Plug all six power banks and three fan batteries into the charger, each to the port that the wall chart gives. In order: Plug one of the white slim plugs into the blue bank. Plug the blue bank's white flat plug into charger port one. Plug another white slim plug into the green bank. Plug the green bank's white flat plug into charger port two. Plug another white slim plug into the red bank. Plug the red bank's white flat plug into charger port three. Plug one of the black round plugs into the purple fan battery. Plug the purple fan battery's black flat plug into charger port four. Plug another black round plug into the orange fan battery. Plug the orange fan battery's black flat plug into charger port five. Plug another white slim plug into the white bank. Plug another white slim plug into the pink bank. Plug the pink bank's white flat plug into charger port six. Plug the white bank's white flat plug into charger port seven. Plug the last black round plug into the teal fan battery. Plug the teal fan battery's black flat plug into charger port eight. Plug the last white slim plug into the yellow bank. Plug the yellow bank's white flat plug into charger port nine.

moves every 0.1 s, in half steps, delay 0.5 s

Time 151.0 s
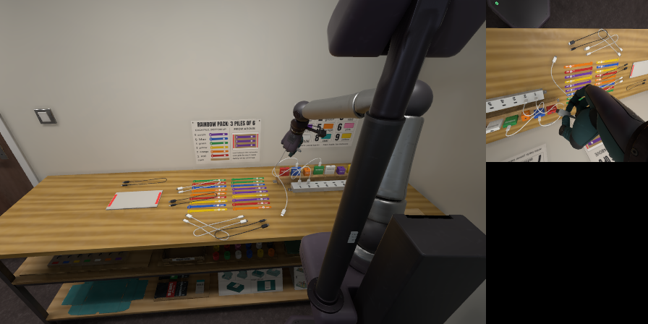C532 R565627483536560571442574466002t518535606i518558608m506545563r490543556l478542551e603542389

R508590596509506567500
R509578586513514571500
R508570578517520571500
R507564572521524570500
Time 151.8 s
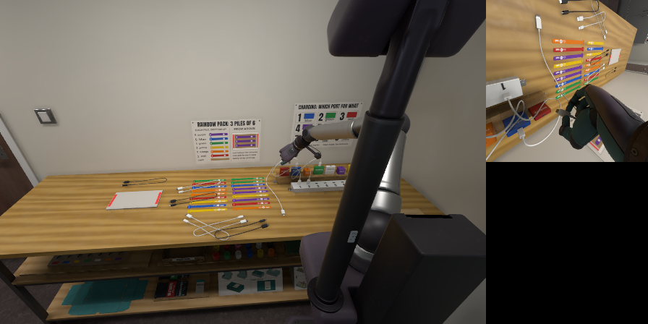C532 R563661515504568574416543465002t518535606i518558608m506545563r490543556l478542551e626574422

hold
hold
R500500500
hold
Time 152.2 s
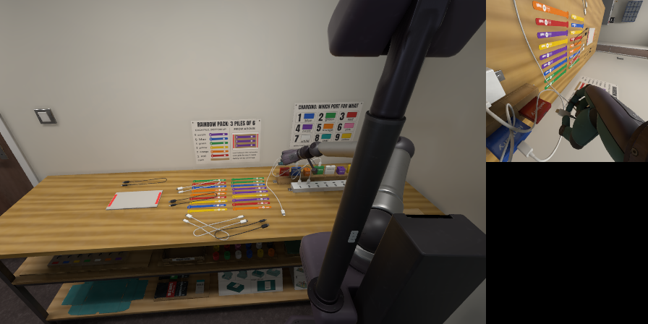C532 R563670527491558581403512481002t518535606i518558608m506545563r490543556l478542551e643601427

hold
hold
hold
hold
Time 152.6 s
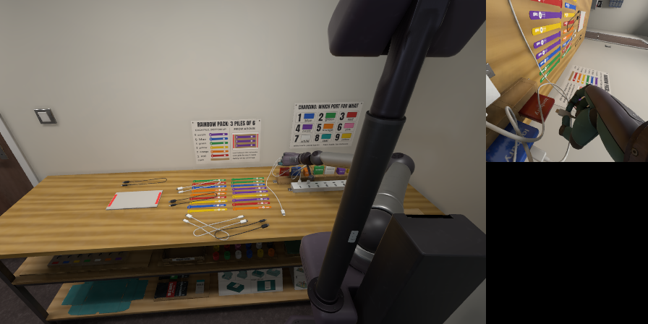C532 R563673531491551586401501489002t518535606i518558608m506545563r490543556l478542551e648615426

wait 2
R504504500500502500500
R508510501500506498500
R508514501
R504512500500504498500
R502508498
R500506498
R500506498
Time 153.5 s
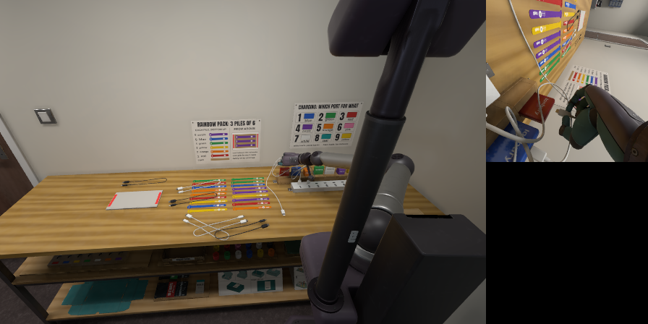C532 R563674531491551586401500489002t518535606i518558608m506545563r490543556l478542551e648615426

R500506498
R500506498
R502506498
R502506498
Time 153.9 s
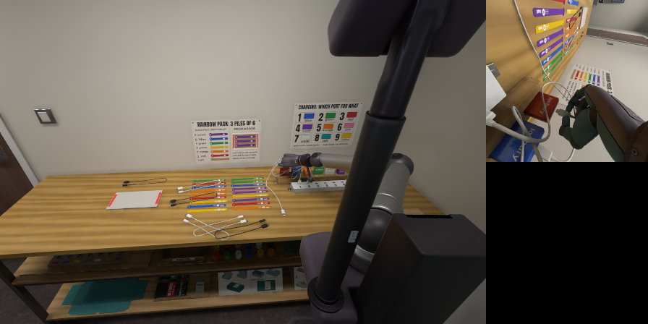C532 R564676531493551586400501491002t518535606i518558608m506545563r490543556l478542551e647615426

R502508498
hold
hold
hold
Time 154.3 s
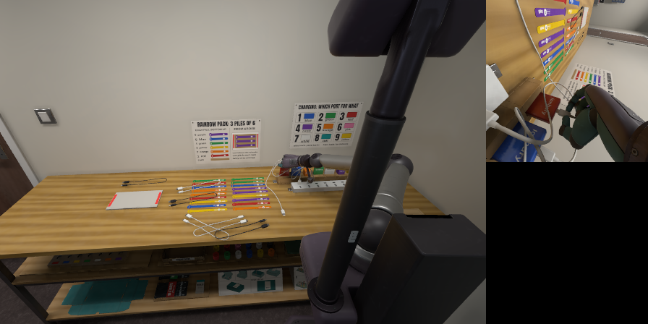C532 R564677531493551586400501492002t518535606i518559608m506545563r490543556l478542551e647616427

R504506498499500506500
R508508497498500520500
R510508497497500526500
hold
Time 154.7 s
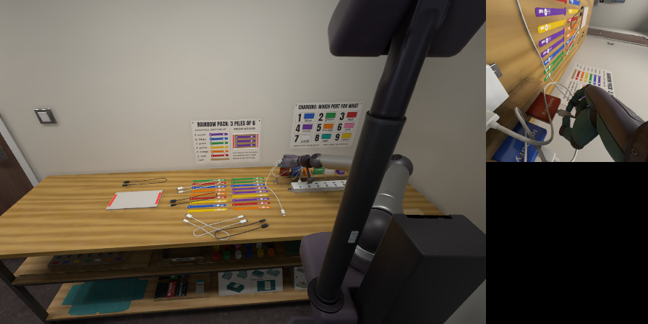C532 R564677531493551586400501492002t517535606i518559608m506545563r490543556l478542551e647617427

R504506498498500504500
R498506498500500482500
R494506497502500466500
R490506497503500455500
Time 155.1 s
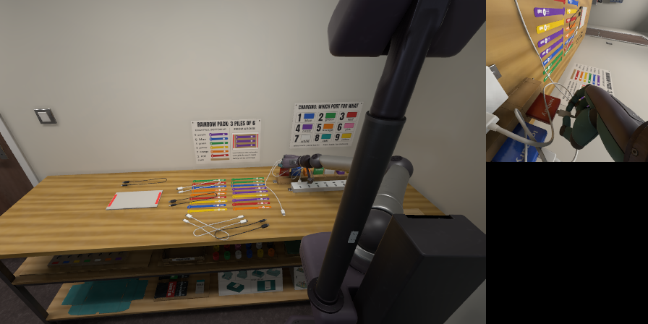C532 R564677531492551586400498492002t517535606i518559608m506545563r490543556l478542551e648619426

R494506497504500459500
hold
R504506498501500494500t504517491
R510506499498500516500
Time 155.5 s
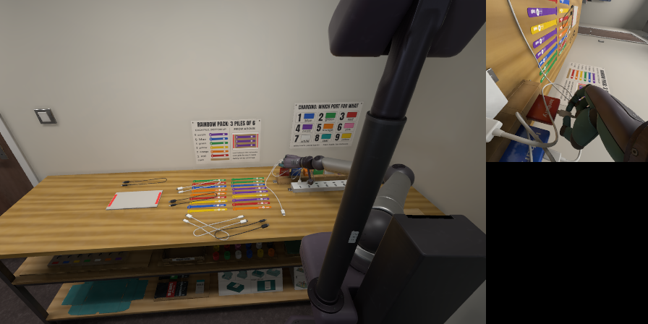C532 R565677531489551585401493492002t516535606i518559608m506545563r490543556l478542551e650624425

R512506499496500535500
R516508500495500545500
R516508500496500541500
R514508501499500528500
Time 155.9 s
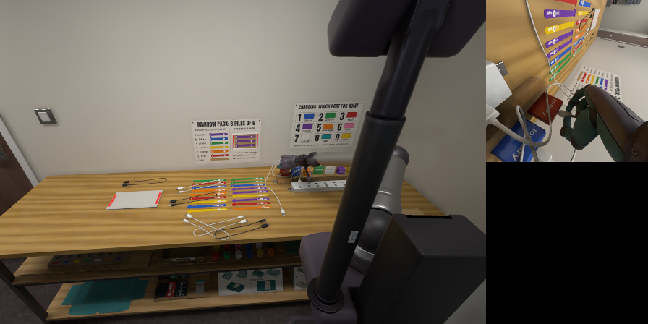C532 R563678531499550586401513491002t516535606i518559608m506545563r490543556l478542551e641606429

R508508499501500506500
R500508498502500482500
R496508498502500466500
R494508499504500457500
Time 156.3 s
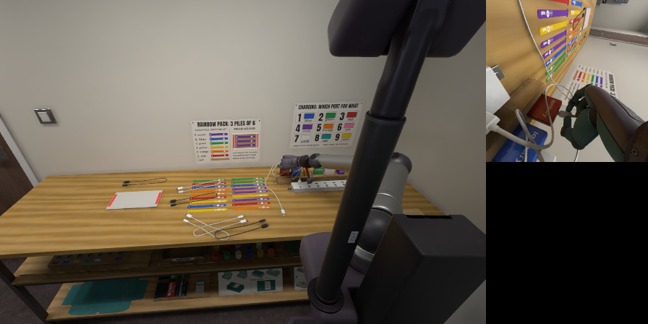C532 R564678531493551585400500491001t515535606i518559608m506545563r490543556l478542551e647618427

R496506498502502464500
R500504498501502476500
R506506497499502494500
R510506497499500514500t506517491
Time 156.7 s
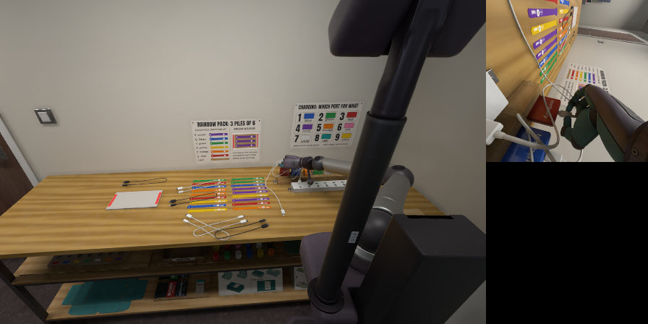C532 R564678531488551585401492491002t515535606i518559608m506545563r490543556l478542551e650626425

R512506499498500522500
R512506499498500520500
hold
R506508499
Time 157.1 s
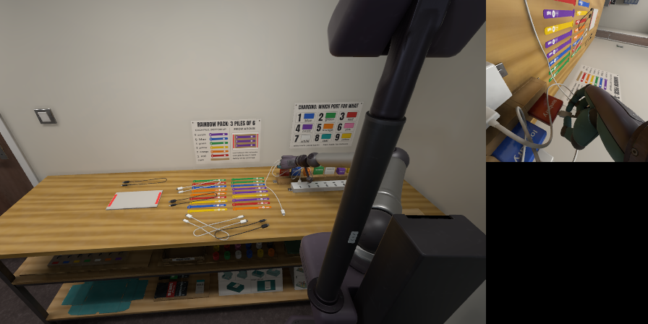C532 R563678531499551586401512492001t515535606i518559608m506545563r490543556l478542551e642608429

hold
hold
hold
R502494498
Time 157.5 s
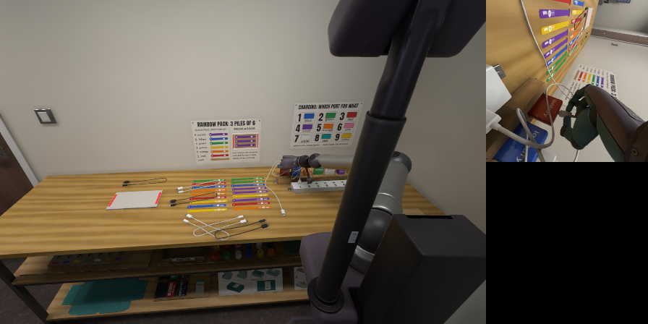C532 R564678531495551586400504492002t516535606i518559608m506545563r490543556l478542551e646615427

R504492498
R504492498
R504492498
R502494498
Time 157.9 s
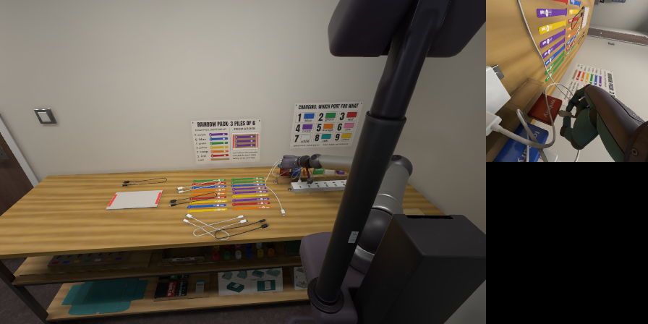C532 R564678531494551586400502492002t516535606i518559608m506545563r490543556l478542551e647617427

hold
hold
hold
hold
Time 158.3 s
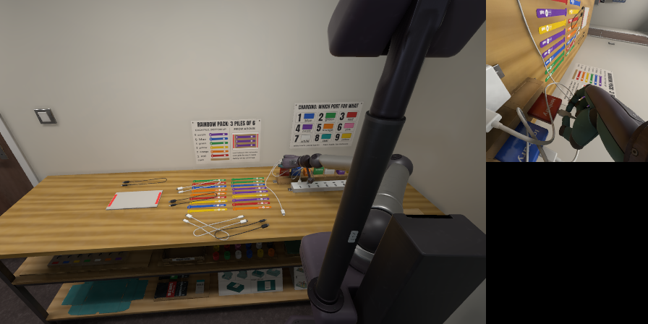C532 R565677531494551586400502492002t518534606i518558608m506545563r490543556l478542551e647616427

hold
R498496498
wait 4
R500506498
R500514498
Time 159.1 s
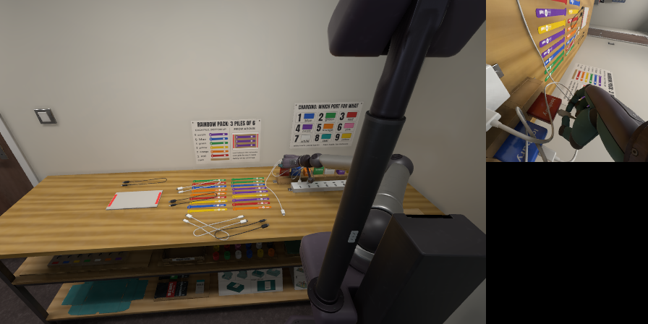C532 R565677531494551586400502492002t518534607i518558608m506545563r490543556l478542551e647616427

R500514498
hold
hold
hold
R502504496t502509495i502490494
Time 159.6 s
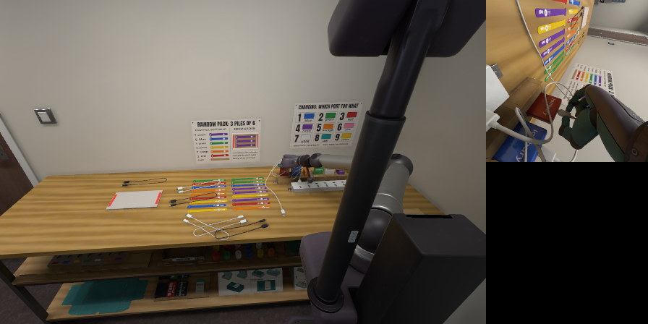C532 R564677531494551586400502492002t518534607i518558608m506545563r490543556l478542551e647616427

R502498496t501500500i500499500
Rt500498500i500502500
R500496498t500496501i500504500
R500492498506500501500t500496501i500504500
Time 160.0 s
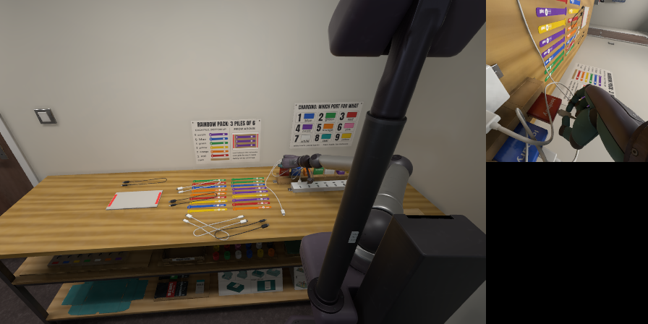C532 R564678531494551586400502492002t518534606i518558608m506545563r490543556l478542551e647617427

R498486500510500503500t500498500
R498484502513500505500i499502500m500499505r500499502l500500502
R496482502513500505500t499500499m500499506r500498506l501498505
R498488500510500503500m500500506r500499504l500499503
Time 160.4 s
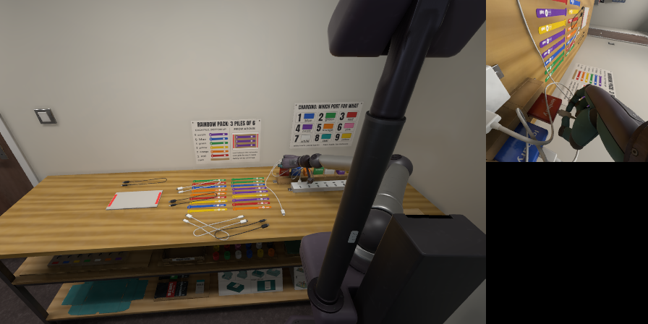C532 R564678531494551586400502492004t518533606i518559608m506545563r490543556l478542551e647617427

Rm500500506l501498505
Rm500500505r500498504l501499504
R500498498m500499503
Rm500500502l500500502
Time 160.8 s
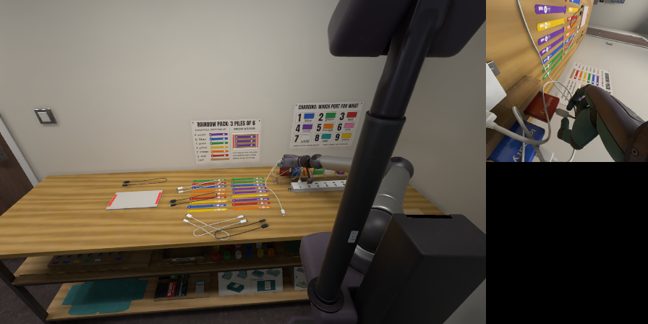C532 R564676532493547588400501492008t518530607i518563608m506544565r490542557l478542552e648619426

Rr500500502
Rt500505500i501495500r500501502
hold
Ri501495500
